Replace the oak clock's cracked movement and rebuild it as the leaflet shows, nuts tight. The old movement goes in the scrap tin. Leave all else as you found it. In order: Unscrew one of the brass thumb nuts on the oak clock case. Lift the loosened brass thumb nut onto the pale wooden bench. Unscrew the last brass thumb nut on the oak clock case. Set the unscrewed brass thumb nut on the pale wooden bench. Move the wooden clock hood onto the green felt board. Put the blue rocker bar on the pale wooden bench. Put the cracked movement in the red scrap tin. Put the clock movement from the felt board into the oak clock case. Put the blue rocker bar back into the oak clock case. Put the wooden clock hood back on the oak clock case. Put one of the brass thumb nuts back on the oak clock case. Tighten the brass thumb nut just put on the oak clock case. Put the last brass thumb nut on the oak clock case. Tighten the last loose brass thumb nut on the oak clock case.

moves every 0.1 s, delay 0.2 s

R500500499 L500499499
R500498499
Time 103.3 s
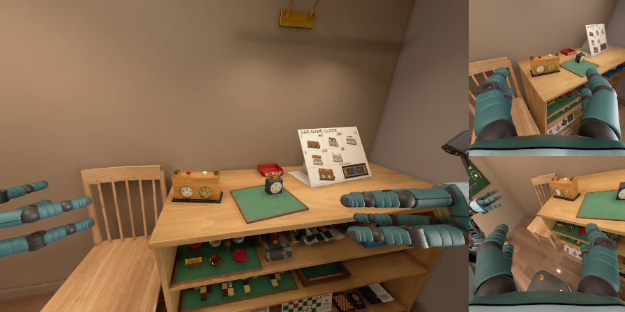C518 R545537301424538552564538566112t519434631i519566631m481566631r481434631e613588273 L425539309537514592593501462111t519566631i519434631m481434631r481566631e379594224 E484518

R500496499e500496500 L500496499e500496500
R500491498e500492500 L500492499e500492500
R500487498e499488500 L500486498e500487500
R500482499e499483500 L500482498e501483500
R500478499e500478500 L500477499e501478500
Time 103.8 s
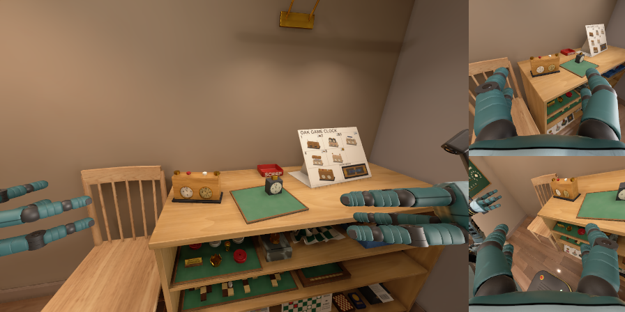C518 R545537301424538552564538566112t519434631i519566631m481566631r481434631e613588273 L425538309537514592593501462111t519566631i519434631m481434631r481566631e379594224 E484518

R500473499e500474500 L500474499e500474500
R500469499e502470500 L500470499e498469501
R500467499e503467500 L501467499e497467501
R500468499e502468500 L500468499e497468501
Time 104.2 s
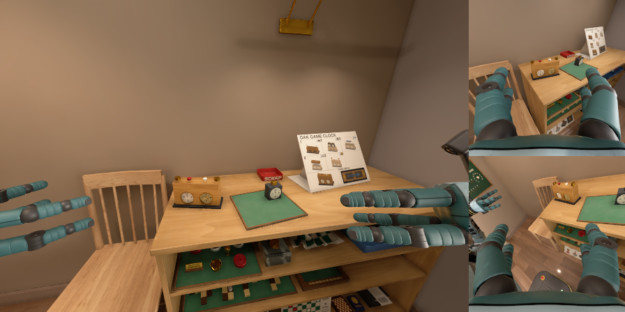C518 R545537301424538552564538566112t519434631i519566631m481566631r481434631e613588273 L425538308537514592593501462111t519566631i519434631m481434631r481566631e379594224 E484518

R500471499e501472500 L500470499e499471501
R500473499e500474500 L500473499e500474500
R500474499e500475500 L500473499e500474500
R501475499e499476500 L500475499e501476500
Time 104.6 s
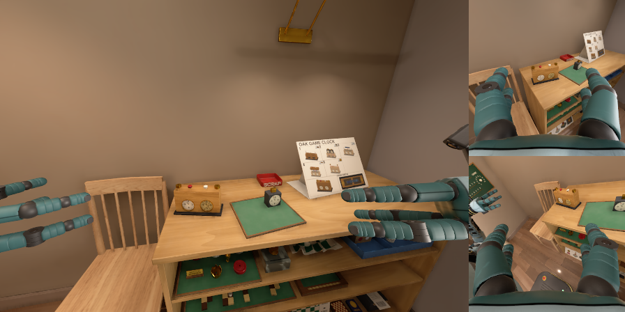C518 R545535301424538552564538566112t519434631i519566631m481566631r481434631e614586273 L425537308537514592593501462111t519566631i519434631m481434631r481566631e378592224 E484518

R501474498e500475500 L500474499e500475500
R500474498e500475500 L500475498e500476500
R500475498e500475500 L500475498e500475500
R500475499e500476500 L500475498e500476500
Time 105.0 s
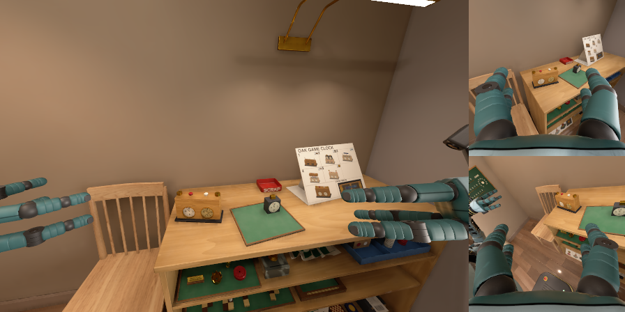C518 R545535301424538552564538566112t519434631i519566631m481566631r481434631e614586273 L425537309537514592593501462111t519566631i519434631m481434631r481566631e378592224 E484518

R500476499e499476500 L500475499e500476500
R500475499e499476500 L500475499e501476500
R500474499e500475500 L500473499e500474500
R500473499e500474500 L500474499e500474500
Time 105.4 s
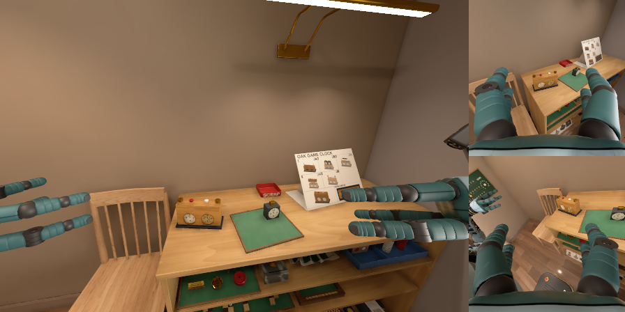C518 R545535301424538552564538566112t519434631i519566631m481566631r481434631e614586273 L425537308537514592593501462111t519566631i519434631m481434631r481566631e378592224 E484518

R500474498e500475500 L500474499e500475500
R500473498e500474500 L500474499e500474500
R500474499e500475500 L500474499e500474500
R500473499e500474500 L501473498e500473500
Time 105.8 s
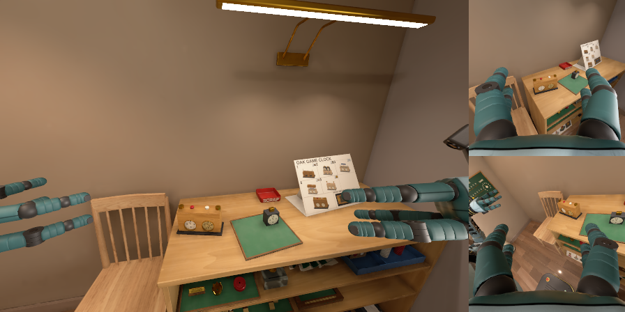C518 R545535301424538552564538566112t519434631i519566631m481566631r481434631e614586273 L425537309537514592593501462111t519566631i519434631m481434631r481566631e378592224 E484518

R500473499e500474500 L501472498e500473500
R501473498e500473500 L500472498e500473500
R501475498e499476500 L500474499e501475500
R500474499e500475500 L500474499e500475500
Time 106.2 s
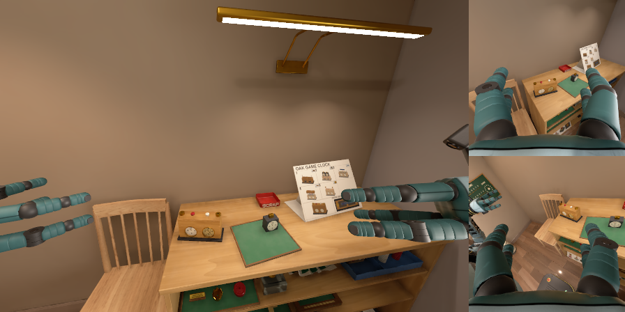C518 R545535301424538552564538566112t519434631i519566631m481566631r481434631e614586273 L425537308537514592593501462111t519566631i519434631m481434631r481566631e378592224 E484518

R500474499e500474500 L500474499e500475500
R500473499e501473500 L500474498e500474500
R500474498e500474500 L500474498e500475500
R500474498e500475500 L500474498e500475500
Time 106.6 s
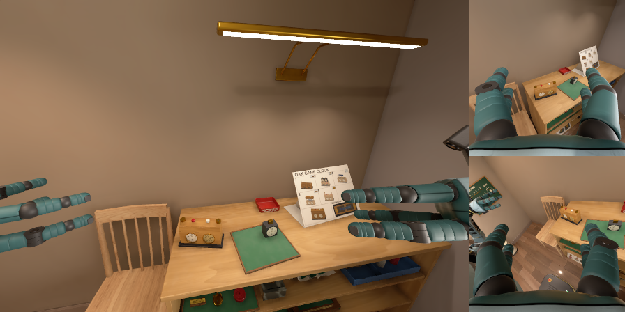C518 R545535301424538552564538566112t519434631i519566631m481566631r481434631e614586273 L425537309537514592593501462111t519566631i519434631m481434631r481566631e378592224 E484518

R500474498e500475500 L500474499e500475500
R500475499e500475500 L500475499e500475500
R500476499e500476500 L500476499e500476500
R500478499e499479500 L500478498e501479499
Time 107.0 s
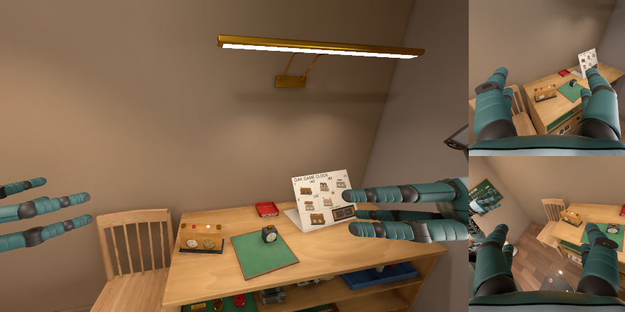C518 R545535301424538552564538566112t519434631i519566631m481566631r481434631e614586273 L425537308537514592593501462111t519566631i519434631m481434631r481566631e378592224 E484518

R500482498e497484500 L500481498e503483498
R500486498e497488500 L501486498e503487498
L501492499
R500496499
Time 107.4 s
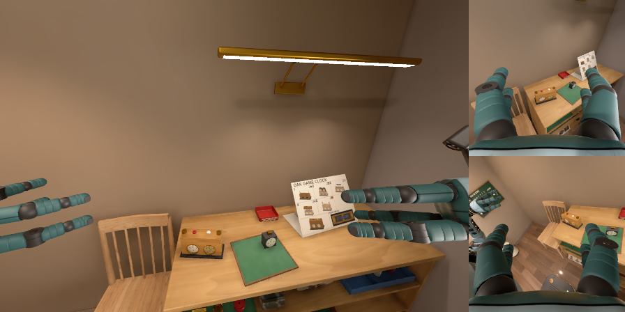C518 R545536301424538552564538566112t519434631i519566631m481566631r481434631e614587273 L425538308537514592593501462111t519566631i519434631m481434631r481566631e378593224 E484518

L500498499
hold
hold
hold
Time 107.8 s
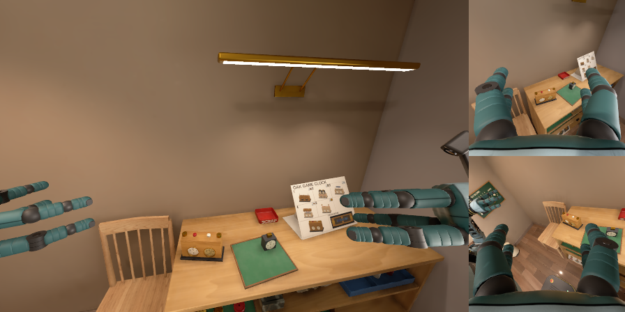C518 R545537301424538552564538566112t519434631i519566631m481566631r481434631e613588273 L425539309537514592593501462111t519566631i519434631m481434631r481566631e379594224 E484518

B501501499
B506506498
R500499499 B513514495
B521522492
B527529490
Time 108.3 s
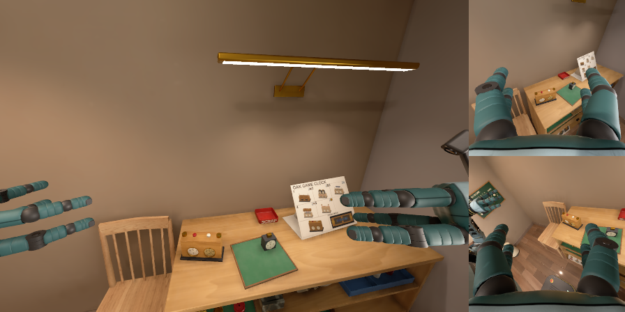C518 R545537301424538552564538567112t519434631i519566631m481566631r481434631e612588274 L425538309537514592593501462111t519566631i519434631m481434631r481566631e378594224 E484518

B533536488
B539541486
B543544484
B545547483
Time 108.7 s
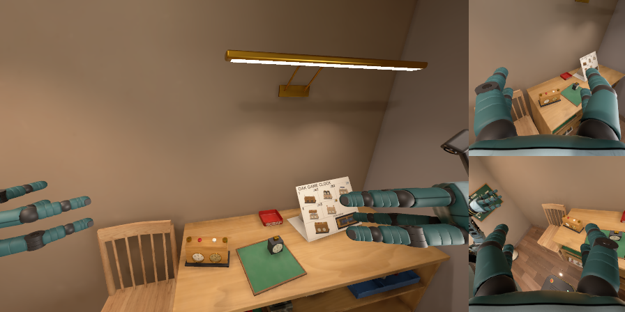C518 R545537301424538552564538567112t519434631i519566631m481566631r481434631e613587273 L425538309537514592593501462111t519566631i519434631m481434631r481566631e378594224 E484518

B547549483
B547550483
B546548483
B544546484
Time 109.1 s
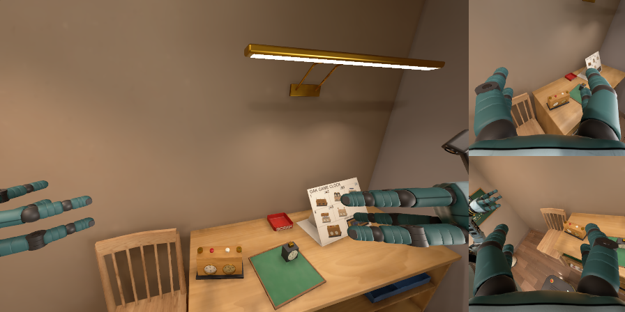C518 R545537301424538552564538566112t519434631i519566631m481566631r481434631e613588273 L425538309537514592593501462111t519566631i519434631m481434631r481566631e378594224 E484518

B541543485
B536538486
B531532488
B525526491
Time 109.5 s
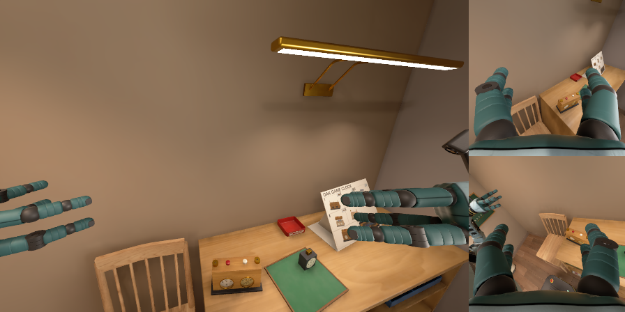C518 R545537301424538552565538566112t519434631i519566631m481566631r481434631e614588273 L425539308537514592593500462111t519566631i519434631m481434631r481566631e379594223 E484518

B518519494
B510511496
hold
hold
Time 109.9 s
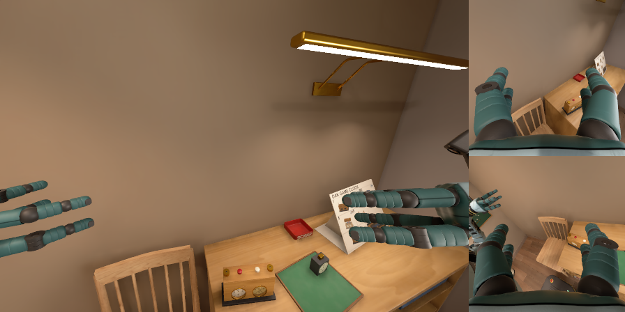C518 R545537301424538552565538566112t519434631i519566631m481566631r481434631e614588273 L426539308538514592593500462111t519566631i519434631m481434631r481566631e379594224 E484518

hold
hold
hold
hold
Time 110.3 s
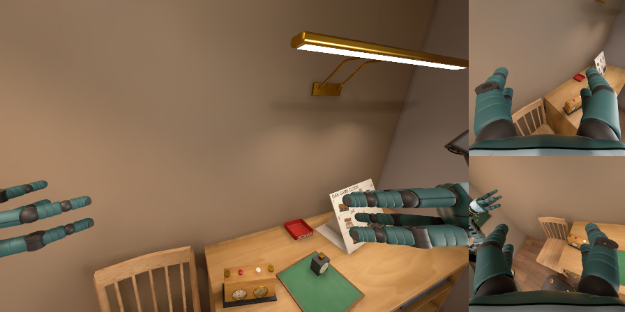C518 R545536301424538552564538567112t519434631i519566631m481566631r481434631e613588273 L426538308537514592593501462111t519566631i519434631m481434631r481566631e379594224 E484518

hold
hold
hold
hold
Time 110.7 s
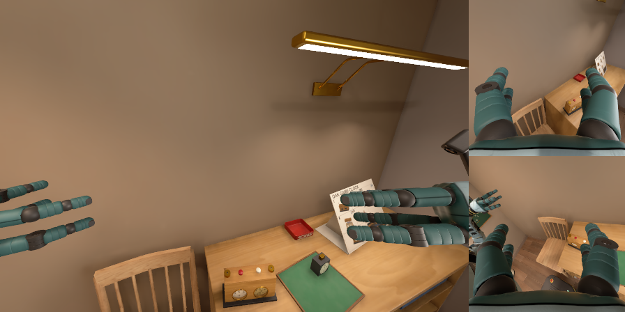C518 R545537301424538552564538566112t519434631i519566631m481566631r481434631e614588273 L425539309537514592593501462111t519566631i519434631m481434631r481566631e379594224 E484518

hold
E500501
E492514
E475542
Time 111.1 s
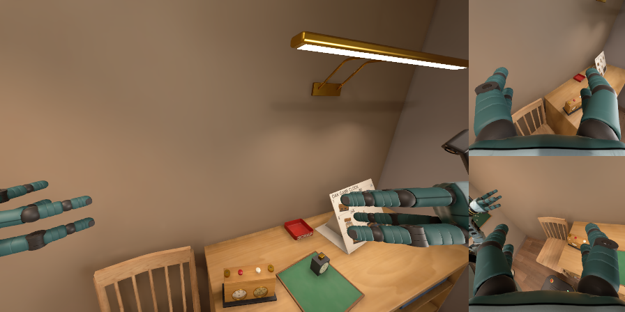C518 R545537301424538552564538566112t519434631i519566631m481566631r481434631e613588273 L425538309537514592593501462111t519566631i519434631m481434631r481566631e379594224 E484518

E456574
E443597
E442600
E454580
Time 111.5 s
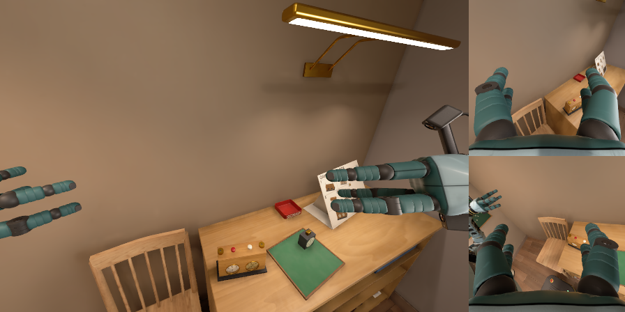C526 R539534305420538546559538571112t519434631i519566631m481566631r481434631e609585283 L419536303530514594595501470111t519566631i519434631m481434631r481566631e379591215 E480526

E472548
hold
hold
hold
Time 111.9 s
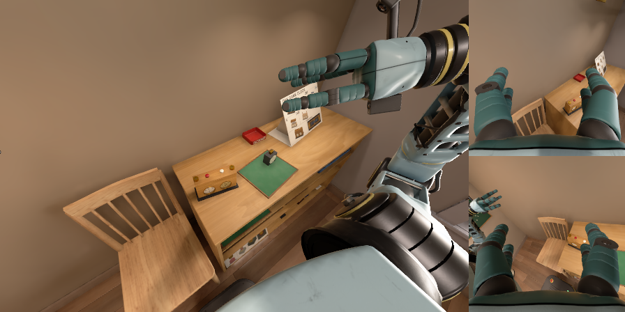C547 R522527315412538528542538582112t519434631i519566631m481566631r481434631e596578308 L405529288509514599600501491111t519566631i519434631m481434631r481566631e385584193 E468547

hold
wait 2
R498502502t500509500i500491500m500491500r500509500
R496504504t500512500i500488500m500488500r500512500
R496504504t500511500
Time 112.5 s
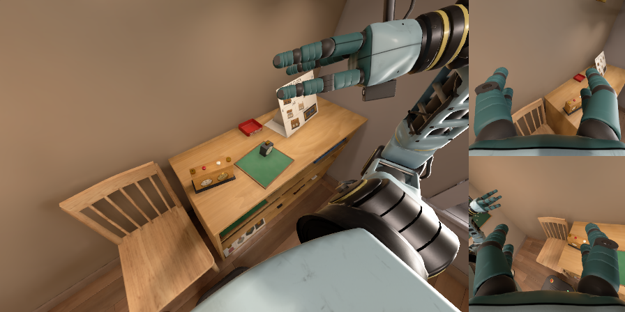C548 R521526316411538527541538583112t519434631i519566631m481566631r481434631e595577310 L405528286508514599600501492111t519566631i519434631m481434631r481566631e386583191 E467548

Rt500511499i500490499m500490499r500510499
R500500500t500511500i500489500m500489500r500511500
Rt500511500i500489500m500489500r500511500
Rt500512500i500488500m500488500r500512500
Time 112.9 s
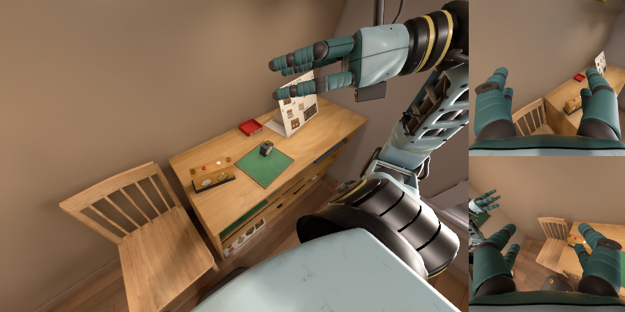C548 R520528318411538526541538583090t519447631i519554631m481554631r481446631e594578310 L405528286508514599600501492111t519566631i519434631m481434631r481566631e386583191 E467548

Rt500512500i500489500m500489500r500511500
Rt500512500i500489500m500489500r500511500
Rt500512500i500488500m500488500r500512500
R501499498t500511500i500488500m500488500r500512500
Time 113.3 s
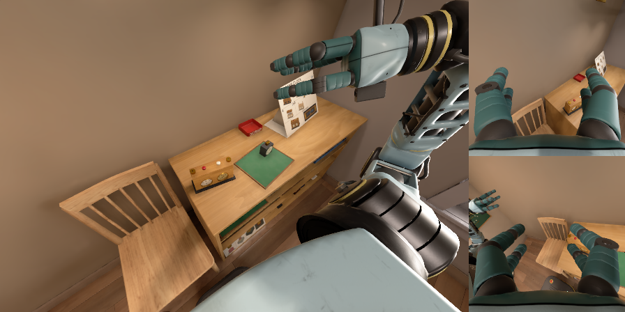C548 R520528318411538527541538583063t519462631i519541631m481541631r481459631e594578310 L405528286508514599600501492111t519566631i519434631m481434631r481566631e386583191 E467548

Rt500505500i500489500m500489500r500511500
Rt500504500i500495500m500495500r500506500
Rt500503499i500497499m500497499r500503499
Rt500508499i500491498m500491498r500509498
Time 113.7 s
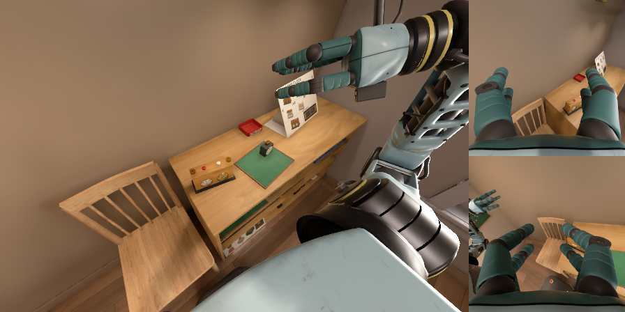C548 R520527318411538527541538583038t519474631i519528631m481528631r481472631e594578310 L405528286508514599600501492111t519566631i519434631m481434631r481566631e386583191 E467548

Rt500501500i500498500m500498500r500502500
hold
R500500499498500500500
R498502501495501501500t500498500e497501502
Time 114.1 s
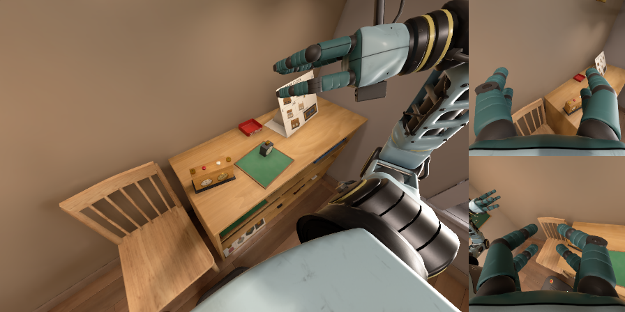C548 R520527318411538527541538583026t519480631i519522630m481522630r481478630e594578310 L405528286508514599600501492111t519566631i519434631m481434631r481566631e386583191 E467548

R495504504491501501500r500499500e495502505
R491506507487502502500e492503507
R488508509482502501500e490503509
R484510511478503501500e488503511
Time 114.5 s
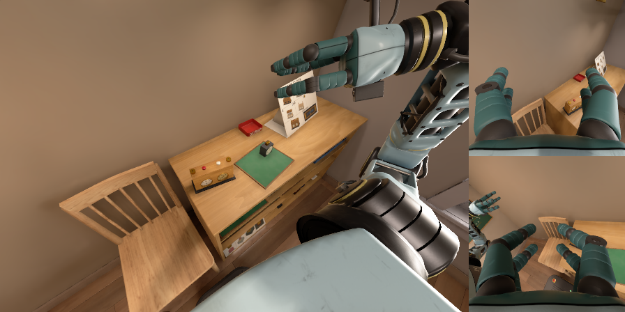C548 R519528318411539525541542581031t519476631i519524631m481524631r481477631e593579311 L405528286508514599600501492111t519566631i519434631m481434631r481566631e386583192 E467548

R481513512474504500500e485504513
R476516512472505499500e482504515
R471519511469505498500e479503516
R466523510467506495500e477502518
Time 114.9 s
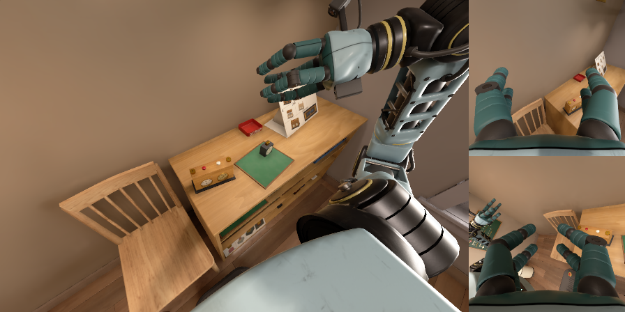C548 R514532322411543518543561566032t519476631i519524631m481524631r481476631e590580314 L405528286508514599600501492111t519566631i519434631m481434631r481566631e386583191 E467548

R462527507466508492500e475501519
R458530504465509489500e472499520
R455534500466511486500e470497520
R453538496467513483500e468494520
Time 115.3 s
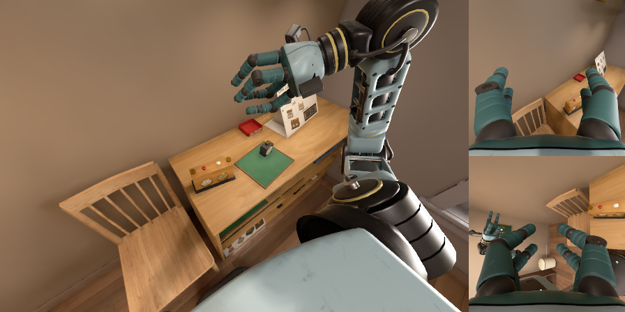C548 R503540326415552505550579535032t519476631i519524631m481524631r481476631e582580320 L405528286507514599600501492111t519566631i519434631m481434631r481566631e386583191 E467548

R453542492470515480500e468492519
R454546489474517477500e467489519
R458549487478519474500e467485518
R463552486482522472500e468482517
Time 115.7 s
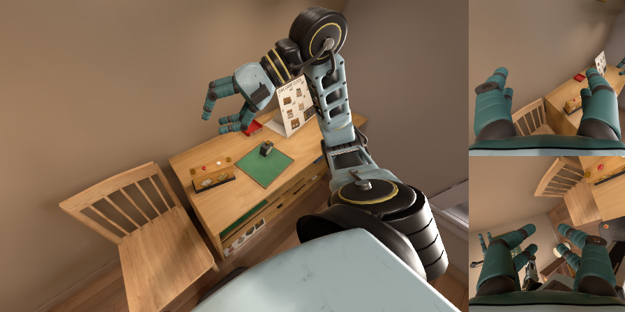C549 R487553326426567493567574495032t519476631i519524631m481524631r481476631e572578327 L405528286507514599600501492111t519566631i519434631m481434631r481566631e386583191 E467548

R470555487487524472500e470480514
R477557489493526472500e472479512
R485557494498527472500e475477511
R493555498503528474500e476476509
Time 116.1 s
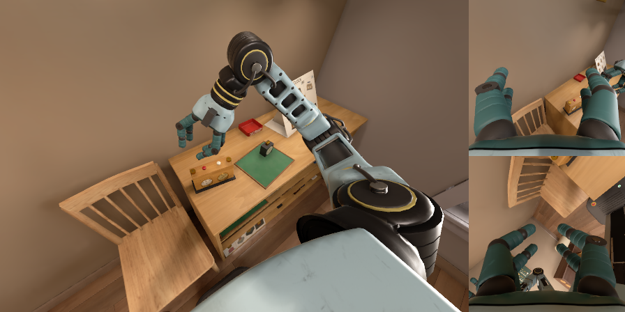C549 R474571322449585490581544461032t519476631i519524631m481524631r481476631e561573333 L405528286507514599600501492111t519566631i519434631m481434631r481566631e386583191 E467548

R500553504507528475500e479476508
R507548510511528478500e479476505
R512543515513527480500e481476504
R516537518515525484500e486477503
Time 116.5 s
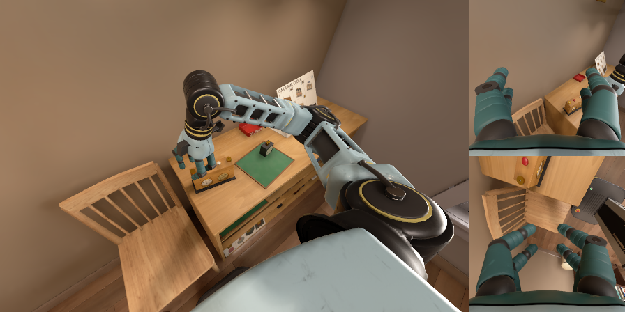C548 R470591321477597502574519435032t519476631i519524631m481524631r481476631e552565336 L405528286508514599600501492111t519566631i519434631m481434631r481566631e386583191 E467548

R518531520516522486500e487480502
R519525521516520489500e489482501
R518519520515517491500e492484501
R516514518513514493500e493488501
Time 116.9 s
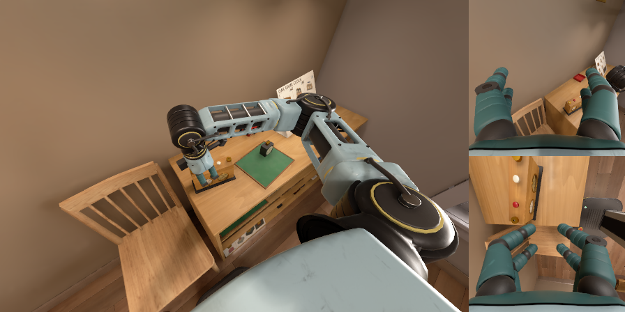C548 R475605327502598521555516418032t519476631i519524631m481524631r481476631e547557338 L405528286508514599600501492111t519566631i519434631m481434631r481566631e386583191 E467548

R514510514510510495500e495491500
R510506510507507496500e496493500
R507503506504504498500e498495500
hold
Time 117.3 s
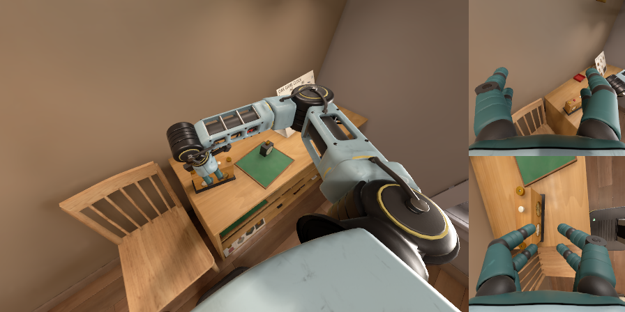C548 R481611334516593534541525412032t519476631i519524631m481524631r481476631e545553338 L405528286508514599600501492111t519566631i519434631m481434631r481566631e387583191 E467548

hold
R501500499
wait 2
R494503503504507510500
R486506508508515520500
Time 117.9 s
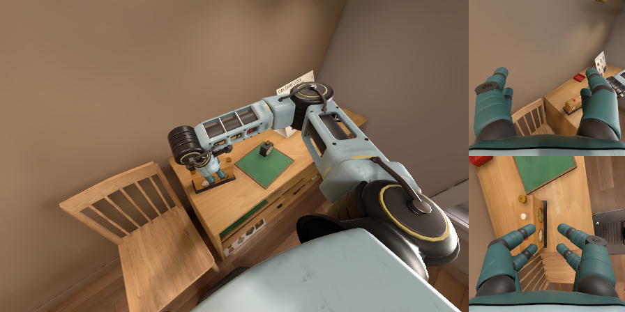C548 R483613336519591537539527412032t519476631i519524631m481524631r481476631e544552338 L405529286508514599600501492111t519566631i519434631m481434631r481566631e387584191 E467548

R477510514509526530500
R471513519506534536500
R467517522500540537500
R466519525494543535500
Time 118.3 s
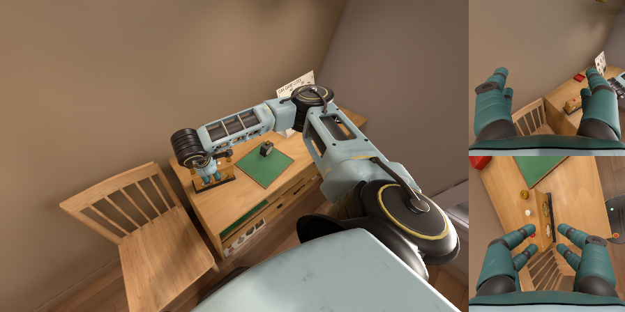C548 R479614338511591540525537410032t519476631i519524631m481524631r481476631e546554338 L405529286508514599600501492111t519566631i519434631m481434631r481566631e387584191 E467548

R465520526487546530500
R465522527481548524500e483520497
R467523526476549516500
R470522525474547508500
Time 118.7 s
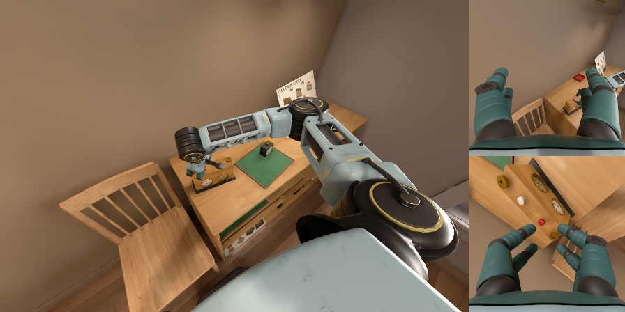C548 R466621347492592537459531414032t519476631i519524631m481524631r481476631e545562337 L405529286508514599600501492111t519566631i519434631m481434631r481566631e387584191 E467548

R477518520475539501500
R484514514479529496500
R491508507486518496500
R496504502492510497500
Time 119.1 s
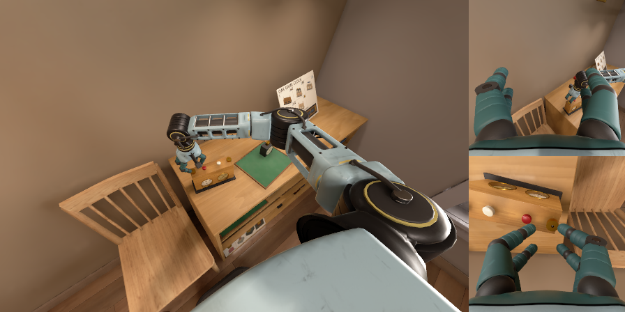C549 R456629355495599513416503446032t519476631i519524631m481524631r481476631e533567335 L405528286507514599600501492111t519566631i519434631m481434631r481566631e387583191 E467548

hold
hold
hold
R501500500
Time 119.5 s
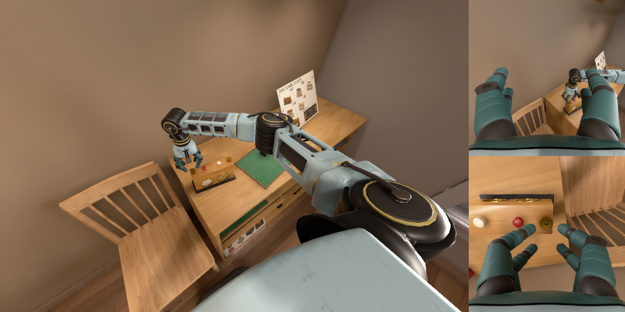C549 R453631357501600500408501460032t519476631i519524631m481524631r481476631e525568333 L405528286508514599600501492111t519566631i519434631m481434631r481566631e387583191 E467548

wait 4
R502499500
hold
R502499500
hold
hold
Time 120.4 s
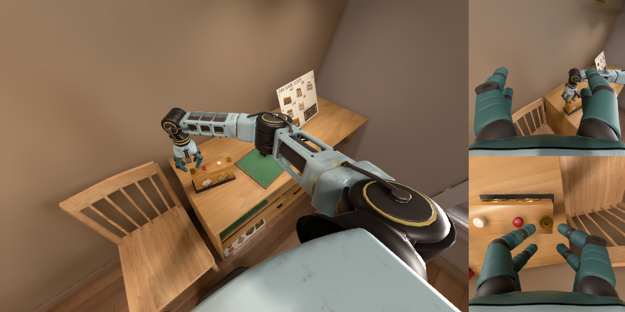C549 R453631357501600500408501461032t519476631i519524631m481524631r481476631e525568333 L405528286508514599600501492111t519566631i519434631m481434631r481566631e387583191 E467548

R502501499500504501500
R503502500500507501500
R504504500500512500500
R505506501500515500500
R505506500500517500500
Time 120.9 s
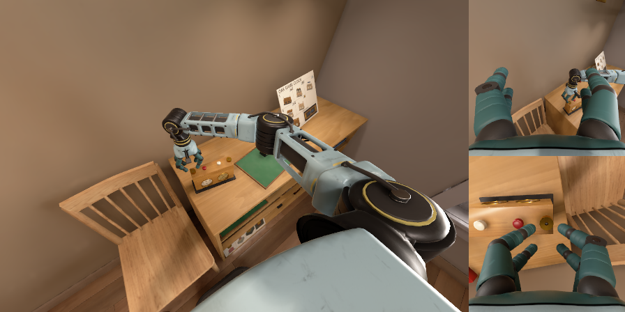C549 R453632357500600500406500465032t519476631i519524631m481524631r481476631e526569333 L405528286508514599600501492111t519566631i519434631m481434631r481566631e387583191 E467548

R504507500500516501500
R503509500500511501500
R502511500500506500500
R502510499
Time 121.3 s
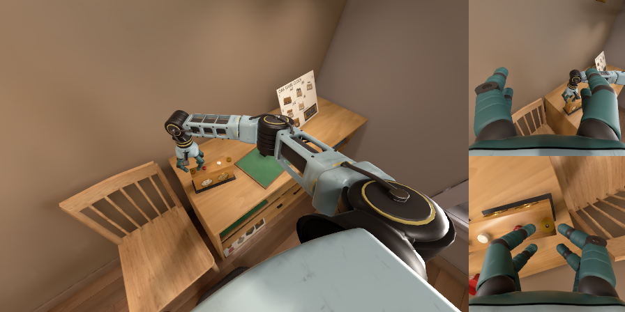C549 R455634357500600500401500484032t519476631i519524631m481524631r481476631e526570333 L405528286508514599600501492111t519566631i519434631m481434631r481566631e387583191 E467548

R501506499500501500500
hold
hold
hold
